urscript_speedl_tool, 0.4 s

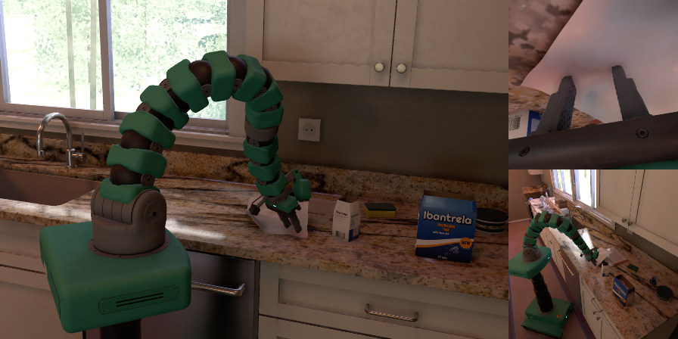R 133 603 1606, 40 86 31, -61 0 79, 40. Camera 619, 1 26 97, 100 -3 0

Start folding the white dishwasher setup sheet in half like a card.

speedl(in_tool([-0.026, 0.003, 0.016, 0.16, 0.00, 0.29]), a=5)
rq_move(162)
